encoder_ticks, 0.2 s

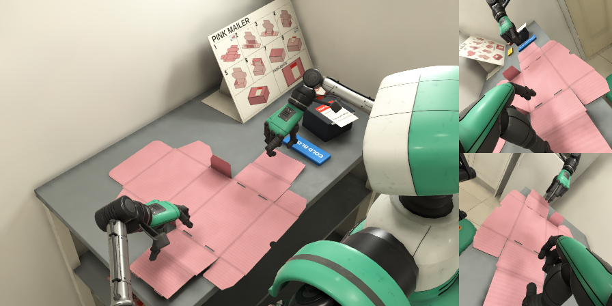R joints 38 49 -26 85 95 -86 -70, 483 -263 84, 1 9 -100, 9 99 9, 29, tips 16 17 107, 16 77 107, 6 44 75, -10 40 66, -21 39 59. L joints 51 50 -51 94 97 -70 -55, 477 149 84, 1 -7 -100, -10 99 -7, 96, tips 15 12 123, 24 -106 124, 7 -106 126, -10 -40 66, -21 -39 60. Torso joints 312. Base. Camera -100 557 983, 51 -54 -67, -72 -69 0
2482,2606,1753,3015,3127,1065,1257,29,16,17,107,16,77,107,6,44,75,-10,40,66,-21,39,59,2632,2614,1472,3121,3151,1250,1428,96,15,12,123,24,-106,124,7,-106,126,-10,-40,66,-21,-39,60,312,0,0,2048

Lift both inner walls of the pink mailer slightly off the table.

2483,2606,1753,3014,3127,1065,1257,29,16,17,106,16,77,107,6,43,74,-10,41,66,-21,39,59,2658,2548,1430,3144,3077,1279,1522,96,15,12,123,24,-106,124,7,-106,126,-10,-40,66,-20,-39,59,311,0,0,2048
